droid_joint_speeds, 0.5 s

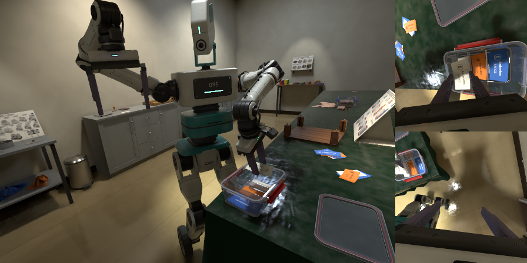R joints -3 119 27 100 -56 105 -157, 347 -413 378, 0 0 -100, 0 -100 0, 128. L joints 102 -12 -121 57 117 -93 84, 461 21 109, -16 37 -91, 37 -83 -41, 49. Torso joints 327. Base. Camera 970 -407 464, -89 33 -30, 37 93 -8

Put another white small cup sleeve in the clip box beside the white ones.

[0.00, 0.00, 0.00, -0.01, 0.00, 0.00, 0.00, 0.00, -0.19, 0.15, 0.02, 0.20, -0.23, 0.14, 0.12, 0.65, -0.003, 0.000, 0.000, 0.000]
